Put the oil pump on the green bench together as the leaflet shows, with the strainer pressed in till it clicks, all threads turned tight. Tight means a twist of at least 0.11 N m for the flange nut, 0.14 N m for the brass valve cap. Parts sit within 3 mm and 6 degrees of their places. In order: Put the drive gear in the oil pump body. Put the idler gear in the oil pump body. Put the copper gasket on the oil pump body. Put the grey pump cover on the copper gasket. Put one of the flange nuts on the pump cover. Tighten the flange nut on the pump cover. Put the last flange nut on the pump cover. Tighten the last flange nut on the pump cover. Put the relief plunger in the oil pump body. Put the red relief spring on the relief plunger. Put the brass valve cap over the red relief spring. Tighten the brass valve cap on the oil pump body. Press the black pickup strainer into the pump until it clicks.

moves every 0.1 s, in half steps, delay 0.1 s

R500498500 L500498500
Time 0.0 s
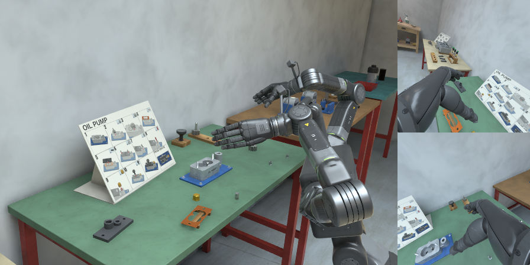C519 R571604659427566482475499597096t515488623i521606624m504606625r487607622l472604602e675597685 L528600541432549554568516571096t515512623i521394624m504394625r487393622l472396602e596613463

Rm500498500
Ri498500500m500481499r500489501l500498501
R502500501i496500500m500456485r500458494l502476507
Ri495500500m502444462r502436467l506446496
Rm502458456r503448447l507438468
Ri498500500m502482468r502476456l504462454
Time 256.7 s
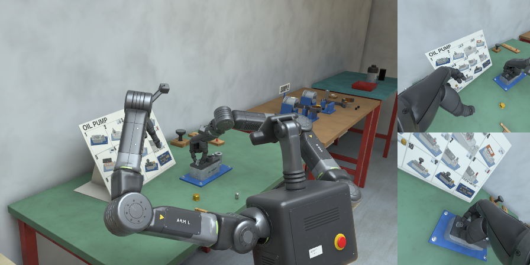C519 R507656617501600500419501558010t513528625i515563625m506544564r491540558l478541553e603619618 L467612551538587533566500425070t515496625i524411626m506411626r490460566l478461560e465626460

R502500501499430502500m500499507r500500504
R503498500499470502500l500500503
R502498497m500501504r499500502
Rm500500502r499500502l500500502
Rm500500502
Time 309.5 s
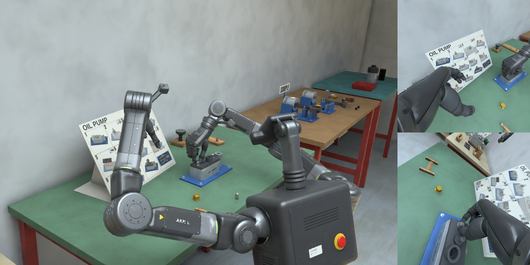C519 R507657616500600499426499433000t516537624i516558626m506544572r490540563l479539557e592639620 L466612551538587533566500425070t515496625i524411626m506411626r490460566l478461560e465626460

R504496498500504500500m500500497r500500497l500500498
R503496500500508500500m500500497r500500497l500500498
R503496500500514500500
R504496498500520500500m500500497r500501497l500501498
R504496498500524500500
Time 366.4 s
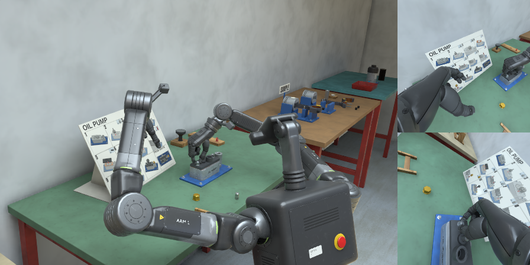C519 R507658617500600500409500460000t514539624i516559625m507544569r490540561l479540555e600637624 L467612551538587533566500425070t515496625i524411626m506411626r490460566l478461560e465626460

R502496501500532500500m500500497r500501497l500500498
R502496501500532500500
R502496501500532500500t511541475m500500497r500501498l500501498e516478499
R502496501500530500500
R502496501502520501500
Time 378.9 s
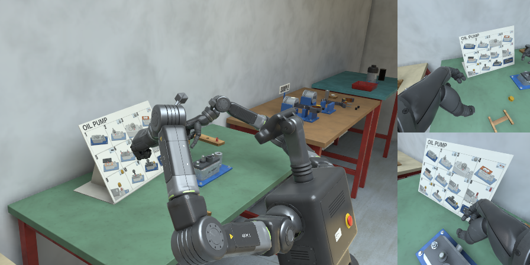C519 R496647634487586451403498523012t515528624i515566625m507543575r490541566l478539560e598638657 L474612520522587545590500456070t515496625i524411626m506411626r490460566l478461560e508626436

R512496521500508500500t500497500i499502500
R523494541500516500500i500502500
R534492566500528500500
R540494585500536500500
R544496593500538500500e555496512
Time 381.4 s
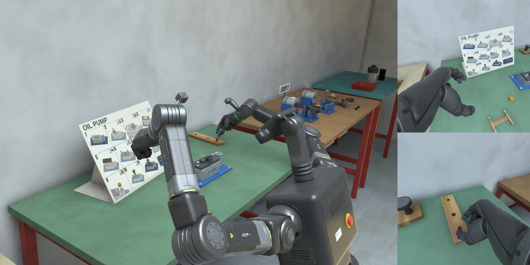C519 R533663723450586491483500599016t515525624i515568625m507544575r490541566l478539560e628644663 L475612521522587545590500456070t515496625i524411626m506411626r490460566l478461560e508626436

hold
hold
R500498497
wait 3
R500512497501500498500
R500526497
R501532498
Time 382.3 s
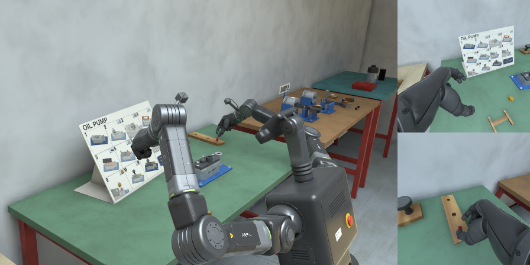C519 R533664722451587492483500599016t515525624i515568625m507544575r490541566l478539560e628645663 L475612521522587545590500456070t515496625i524411626m506411626r490460566l478461560e508626436

R501524498
R502512497
R502504497
hold
hold
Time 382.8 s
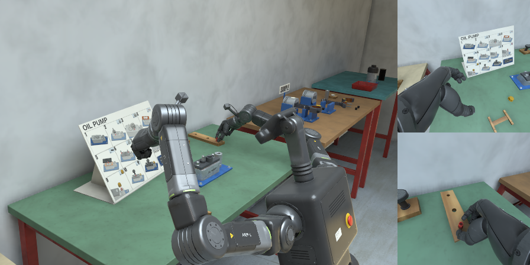C519 R533670722451587492483500599016t515525624i515568625m507544575r490541566l478539560e629647664 L475612521522587545590500456070t515496625i524411626m506411626r490460566l478461560e508626436

Rt500502500i499498500
Rt501505500i500496500
Rt500505500
R501496498500498500500i500495500
Rt500503500i500496500
R501498498500500500500t500503500i500496500
Rt500503500i501495500
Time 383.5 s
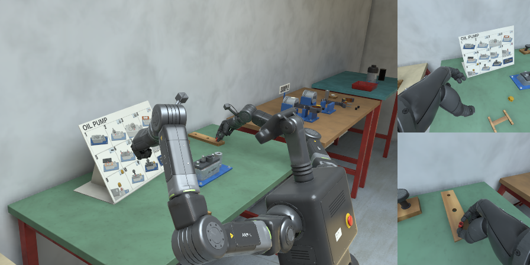C519 R533670722451587491482500598008t515530624i515563625m507544575r490541566l478539560e629647664 L475612521522587545590500456070t515496625i524411626m506411626r490460566l478461560e508626436

Rt500503500i501495500
Rt500503500i501495500
Rt500499500i500498500
Rt500503499i500496498m500500499l501500499
Rt501508498i501492497m500500497r500500498l501501498
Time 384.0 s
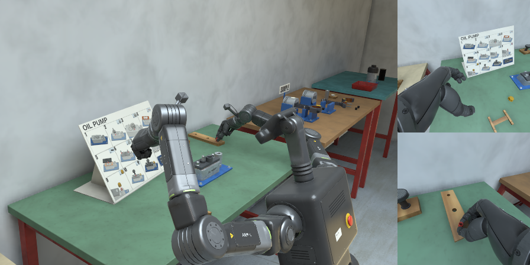C519 R533670722451587492482500598003t515533624i516558626m507544575r490541566l478539560e629647664 L475612521522587545590500456070t515496625i524411626m506411626r490460566l478461560e508626436

Rt501512496i502490496r500500497l501501497
Rm500500497
R503492500m500500497r500500497l501500497
R503476500t501510497m500500497r500500497
R502456494m500500497l500500498e491478499
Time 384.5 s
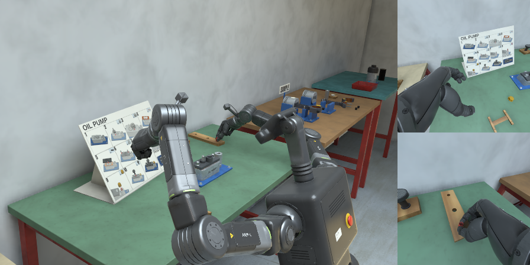C519 R533670722451587492482500598001t515535624i517557625m507544571r490541562l479540556e629647664 L475612521522587545590500456070t515496625i524411626m506411626r490460566l478461560e508626436

R500442473i501490496m500500497r500501497l500500498
R498438447
R499442423500498500500i501490497m500500497r500501497l500501498
R499448406
R499460398498496499500m500500497r500501498l500501498
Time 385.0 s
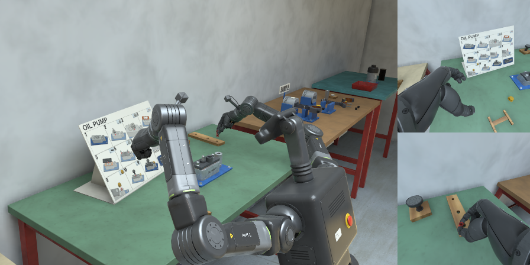C519 R532657713451587491482500598001t515534624i516557625m507544567r490541558l479540553e630642663 L475612521522587545590500456070t515496625i524411626m506411626r490460566l478461560e508626436

R498468393e515484496
R497474390500496500500e512480497
R497478390500496500500m500501498r500501499l500501499
R497482390498496499500
R496482389498496499500
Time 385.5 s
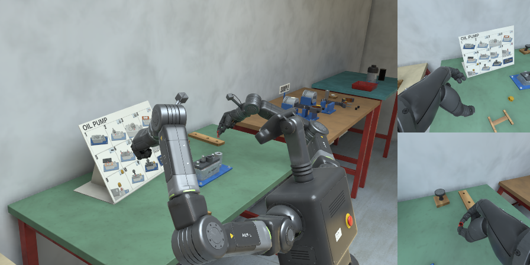C519 R532649685451587491480499598001t515534624i516557625m507544563r490542556l478541551e634638662 L475612521522587545590500456070t515496625i524411626m506411626r490460566l478461560e508626436

R497488390498496499500
R498496393
R498506400498496499500e478482497
R497510412e482482497
R500514434
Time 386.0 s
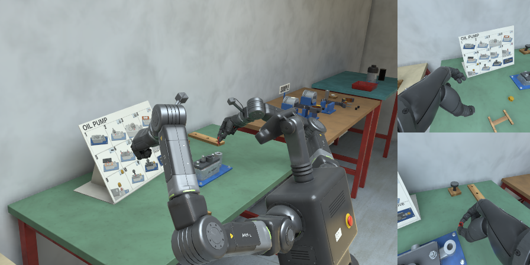C519 R531647658452587489477500597001t515534624i516557625m507545562r490543556l478542551e630634661 L475612521522587545590500456070t515496625i524411626m506411626r490460566l478461560e508626436

R501516457
R501508481
R502500494500498500500
hold
hold
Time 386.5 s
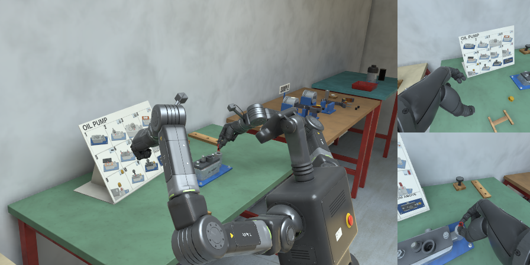C519 R530650647452587489476500597001t515534624i516557625m507545562r490543556l478542551e628633661 L474612521522587545590500456070t515496625i524411626m506411626r490460566l478461560e508626436

R502506501498498503500
R502512501
R503518502
R503520500
R503520500500500503500
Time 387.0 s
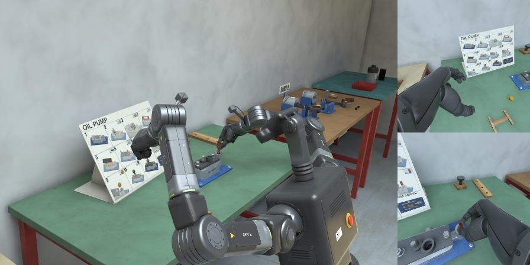C519 R530653648451586487475500597001t515534624i516557625m507545562r490543556l478542551e629634661 L475612521522587545590500456070t515496625i524411626m506411626r490460566l478461560e508626436

R503518500
R503510500500500500500
hold
hold
hold
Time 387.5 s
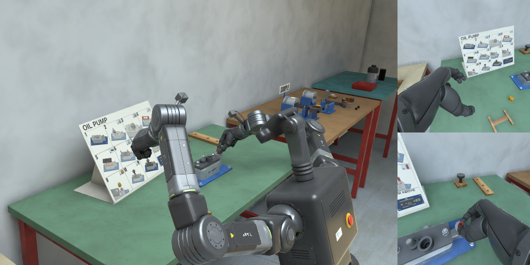C519 R530656647450586487475500597001t515534624i516557625m507545562r490543556l478542551e630636662 L475612521522587545590500456070t515496625i524411626m506411626r490460566l478461560e508626436

Rt501505499i501495498
R502498501t501500500i500499500
Rt500499500i500501500
R503494500t500499500i500502500
R503478500t500498500i500502500
R501460498t500497500i500503500
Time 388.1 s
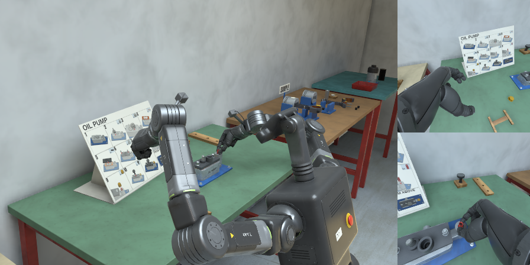C519 R530656648451586487475500597004t515532624i516559625m507545562r490543556l478542551e630636662 L475612521522587545590500456070t515496625i524411626m506411626r490460566l478461560e508626436

R501450498t500495500i499506500m500499504r500499504l500499503
R501454498t500497500
R503470500i499504500m499499508r500498507l501498506
R503488500m499500504r500500504l501499503
Rr499501503l500500503
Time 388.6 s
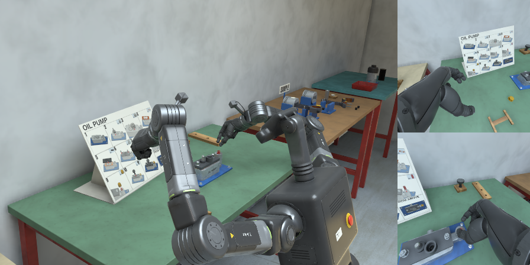C519 R530647647451586487475500597011t515528624i515565625m507544567r490542560l478540554e628633661 L475612520522587545590500456070t515496625i524411626m506411626r490460566l478461560e508626436

R502498501m500500502r500500502l500500502
Rr500500502
Rm500500502
Rm500500502r500499501l501500501
R503498502m500500502
Rm500500502r500499501
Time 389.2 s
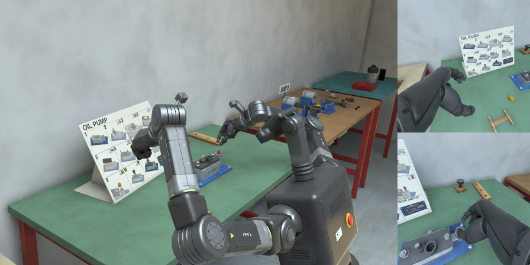C519 R530646647450586487475500597011t515528624i515566626m506543572r490541565l479540558e628633661 L475612521522587545590500456070t515496625i524411626m506411626r490460566l478461560e508626436

Rm500500502l500499501
hold
hold
R497496480500492500500t500494501i500506500e498494499
R489496460500482500500t500493501e491488496
R481496440501472498500t500494500
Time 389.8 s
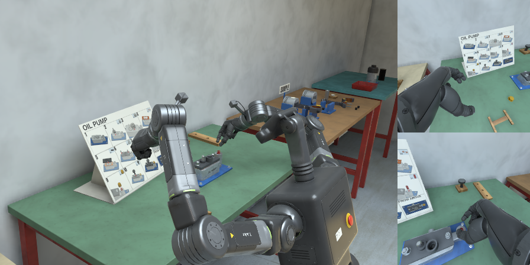C519 R530646645451586485472500596015t515526624i515568626m506543574r490540566l479539560e628632661 L475612521522587545590500456070t515496625i524411626m506411626r490460566l478461560e508626436

R478498428502466497500
R475500421505462496500i500501500
R474504420506462495500
R474508420507462493500
R474510423509464491500e451486490
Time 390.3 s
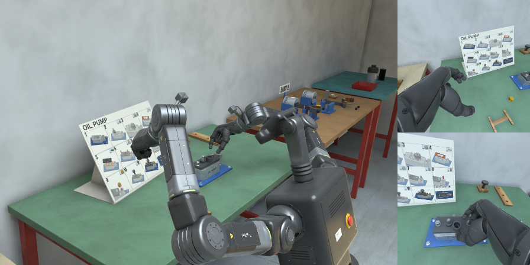C519 R523647626461589475443498582021t515522624i515572626m506543574r490540566l479539560e620630660 L475612520522587545590500456070t515496625i524411626m506411626r490460566l478461560e508626436

R474512423510464490500e444484485
R474516423511464488500e441484483
R474522423514464488500e435486478
R474520423515466489500e434486475
R475524421515468489500e430486470
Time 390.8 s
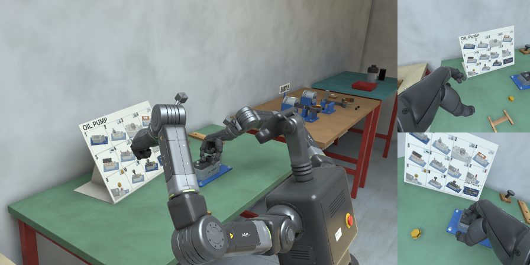C519 R516652605479595475420498560021t515522624i515572626m506543574r490540566l479539560e605626656 L475612520522587545590500456070t515496625i524411626m506411626r490460566l478461560e508626436

R477528422518468488500
R477528422520470490500
R477536422523470489500
R478534428521474491500
R480532434520478492500
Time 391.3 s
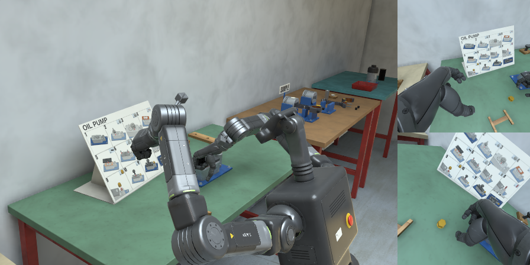C519 R510661585495599489406499535021t515522624i515572626m506543574r490540566l479539560e586622646 L475612520522587545590500456070t515496625i524411626m506411626r490460566l478461560e508626436

R486524448516482494500e456488459
R491516464512488497500
R497508483
hold
R503498502500500500500
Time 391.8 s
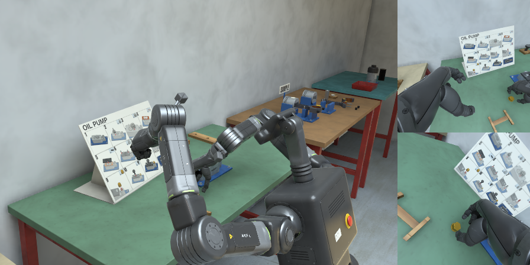C519 R507666576500600500403500524021t515522624i515572626m506543574r490540566l479539560e576620636 L474612520522587545590500456070t515496625i524411626m506411626r490460566l478461560e508626436

hold
hold
R503514500
R503530500
R504536501
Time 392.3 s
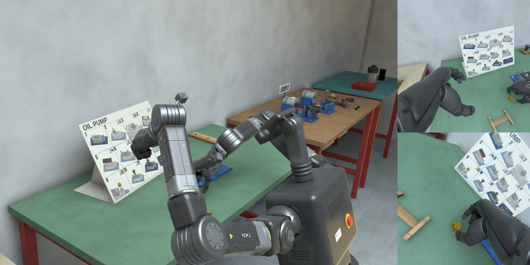C519 R507668576500600500403500524021t515522624i515572626m506543574r490540566l479539560e575621636 L475612520522587545590500456070t515496625i524411626m506411626r490460566l478461560e508626436

R503530502499498502500
R502516501
R503504500500500500500
hold
hold
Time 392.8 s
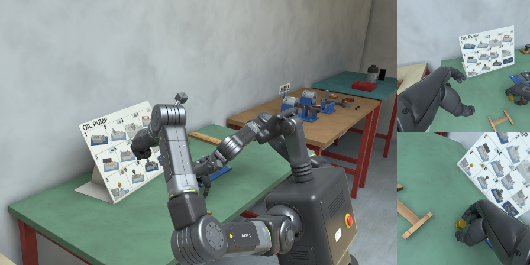C519 R507673576500600500403500524021t515522624i515572626m506543574r490540566l479539560e574624638 L475612520522587545590500456070t515496625i524411626m506411626r490460566l478461560e508626436

R502498501t500503500i500496500
Rt500505500i500494500
hold
Rt500504500i500494500
Rt500503500i500494500
Rt500503500i500494500
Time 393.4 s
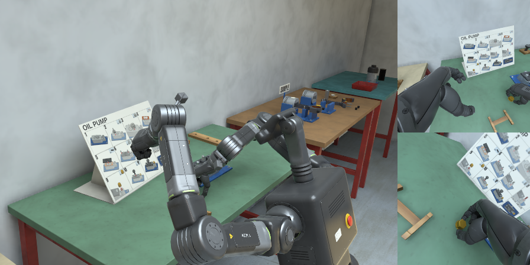C519 R507674576500600500403500524013t515526624i515566626m506543574r490540566l479539560e574624637 L475612520522587545590500456070t515496625i524411626m506411626r490460566l478461560e508626436

Rt500504500i501493500
Rt500501500i500497499
Rt500507498i501492497m500500499r500500499l500500499
Rt501514496i502486495m500500497r500500497l501500497
Rt502518495i503483494
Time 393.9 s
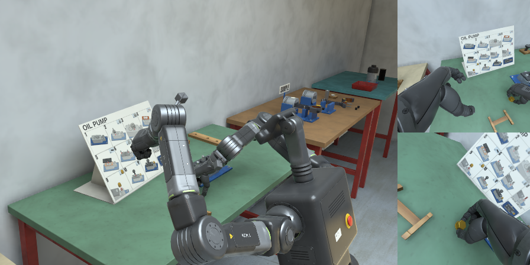C519 R507673576500600500403500524009t515528625i515561626m506543574r490540566l479539559e574624638 L475612520522587545590500456070t515496625i524411626m506411626r490460566l478461560e508626436

Rt502517495i503484494m500500497r500500497l501501497
R503494502t502518495i503483494m500500497r500500497l501501497
R504476505500498500500m500500497
R506454512500492500500m500500497r500500497l500500498
R512442531500480500500m500500497r500500497l500500498
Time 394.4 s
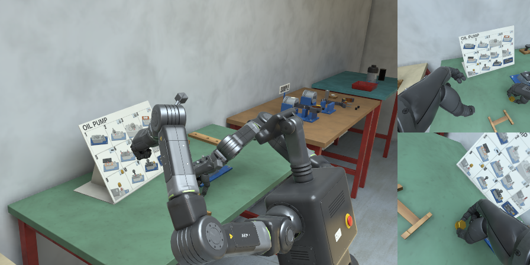C519 R507672576500600500403500523008t515529624i516560625m507544569r490540561l479540555e575624638 L474612520522587545590500456070t515496625i524411626m506411626r490460566l478461560e508626436

R518440550499470502500e553502543
R522440562499464502500m500500497r500501498l500501498e561510549
R524444563500464500500e559516545
R522452562500464500500e548520539
R520458561500462500500m500501498r499501499l500501499e544524534
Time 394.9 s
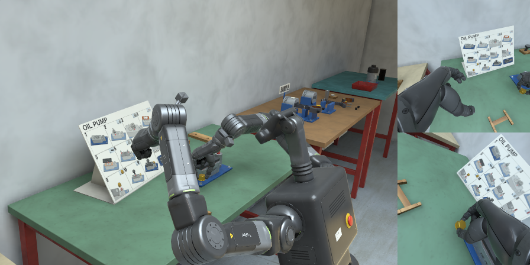C519 R511657588500600500400500498008t515529624i516560625m507544565r491541558l479540552e588624648 L475612521522587545590500456070t515496625i524411626m506411626r490460566l478461560e508626436

R522464562500462500500e540528531
R522470562500462500500e534524524
R522476562500462500500r500501499
R522480562500462500500
R522482562500462500500
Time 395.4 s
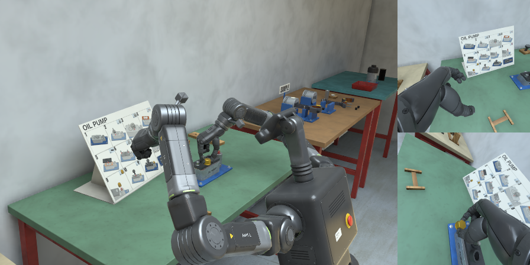C519 R516649604500600499406500465008t515529624i516560625m507545563r490542556l478541551e598630655 L475612520522587545590500456070t515496625i524411626m506411626r490460566l478461560e508626436

R524484563500462500500
R524486563501464498500
R522488565501464498500
R524494566500462500500
R524498569502462501500
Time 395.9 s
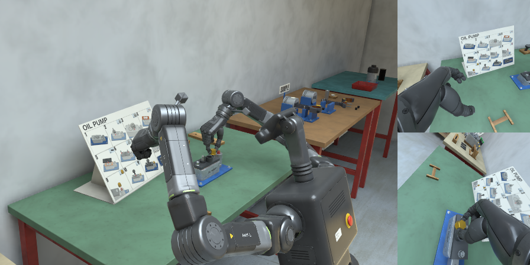C519 R521645621500600499423500436008t515529624i516560625m507545563r490542556l478541551e601636658 L475612520522587545590500456070t515496625i524411626m506411626r490460566l478461560e508626436

R525506572502464501500e500508503
R525508572500464500500
R524514569500466500500
R521516560500470500500
R517516549501476498500
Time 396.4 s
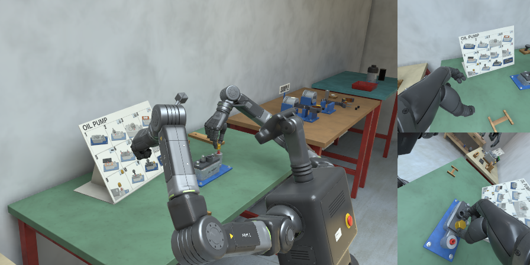C519 R527647639500600499448499415008t515529624i516560625m507545563r490542556l478541551e602640659 L475612520522587545590500456070t515496625i524411626m506411626r490460566l478461560e508626436

R513512534501484498500
R507506517503492500500
Rt503518494i502484494
hold
R503498500500500500500
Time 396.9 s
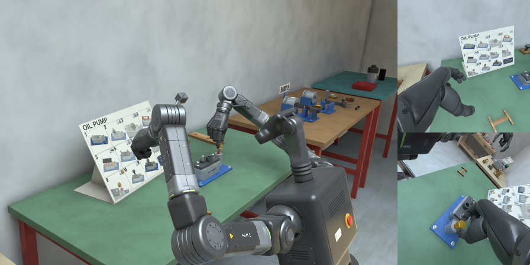C519 R530650647500600500459500409008t515529624i516560625m507545563r490542556l478541551e600641659 L475612521522587545590500456070t515496625i524411626m506411626r490460566l478461560e508626436

hold
R500504497
R498508496
R498512496
R501512498
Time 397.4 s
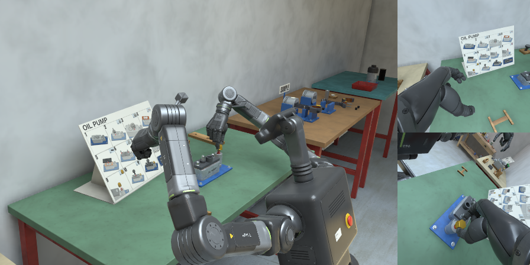C519 R529652647500600500459500409008t516530624i515561625m507545563r490542556l478541551e600642659 L475612520522587545590500456070t515496625i524411626m506411626r490460566l478461560e508626436

R503514500
R503512500t501516495i503483494
R503506500
R503500500
hold
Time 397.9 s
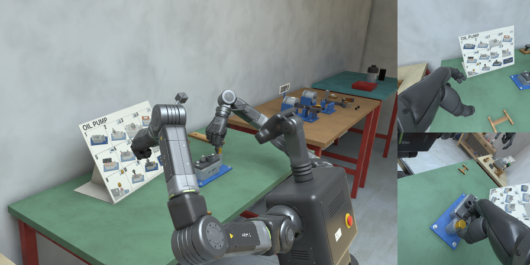C519 R529655647500600500459500409008t516529624i515561625m507545563r490542556l478541551e601644659 L475612521522587545590500456070t515496625i524411626m506411626r490460566l478461560e508626436

hold
R503498500500514500500
R503498500500534500500e533500509
R503500502502564501500
R502500504502590501500
R502500504499604502500e577496513
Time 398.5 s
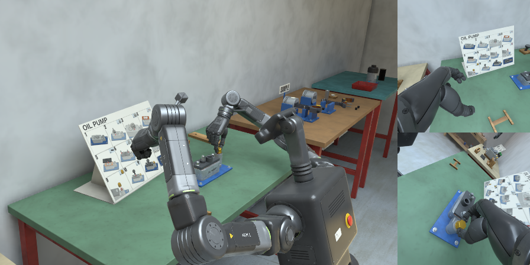C519 R529655647500600500438501421008t515530624i516561625m507545563r490542556l478541551e607644661 L475612520522587545590500456070t515496625i524411626m506411626r490460566l478461560e508626436

R502498504499606502500
R505498503500606500500
R505500503500606500500
R505500503502606501500e506470495
R505500503502606501500
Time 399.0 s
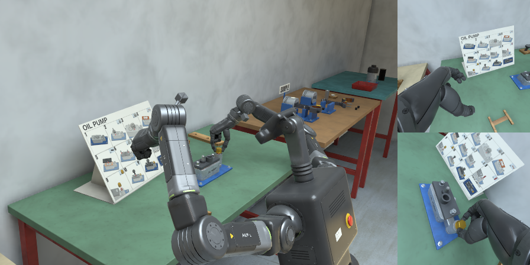C519 R529655647501600500400501502008t515530624i516561625m507545563r490542556l478541551e622641663 L475612520522587545590500456070t515496625i524411626m506411626r490460566l478461560e508626436

R506500502500606500500
R506498502500606500500e446458483
R506500502500606500500e439452476
R504500501500604500500e441426463
R506500499500604500500e444406448
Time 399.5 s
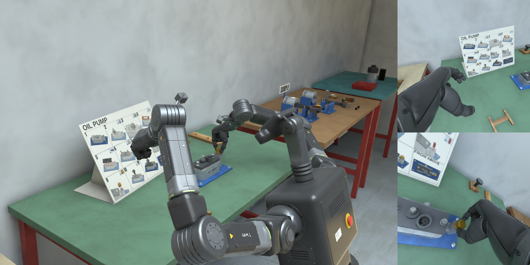C519 R530655648500600500444500583008t516529624i516561625m507545563r490542556l478541551e613630659 L474612520522587545590500456070t515496625i524411626m506411626r490460566l478461560e508626436

R506500499500606500500e444398433
R506500499500606500500e441402421
R506500499500598500500e441426424
R507498500500562500500
R504498501500524500500
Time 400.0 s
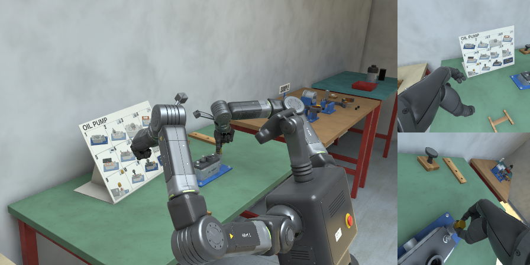C519 R530655647500600500533500594008t516529624i516560625m507545563r490542556l478541551e599607642 L474612520522587545590500456070t515496625i524411626m506411626r490460566l478461560e508626436

R506498502500504500500
hold
Rt501514496i501488496
R501498498500496500500t500505499i500496499
R498496499498494499500t499500500i500501500
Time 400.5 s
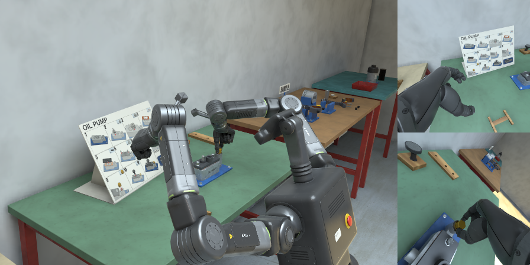C519 R530655647500600500544500590009t516528624i516560625m507545563r490542556l478541551e597606640 L475612520522587545590500456070t515496625i524411626m506411626r490460566l478461560e508626436

R500496497498488499500t499499500i500501500
R501494498500476500500t500498500i501501500
R503494500500444500500t500497500i500502500e542498517
R502494501500414500500t500495500i500506500m500500502r500499501l500499501
R503494502499396502500t499497500i499508499m500498504r500497503l501497503
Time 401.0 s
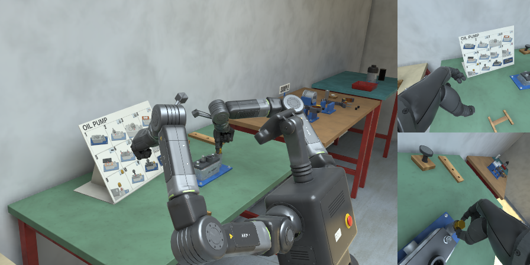C519 R530654647501600500524500597013t516526624i516563626m507545563r490542556l478541551e600606642 L474612520522587545590500456070t515496625i524411626m506411626r490460566l478461560e508626436

R502496501499394502500t499499500m500499507r500498506l500498505
R502498501499392502500i500502500m500500506
R503498500500392503500m500500506r500500503
R504498501500394503500i500499500m500500505r500500502l501500502
R503498502500394500500m500500502r500500502l501500502
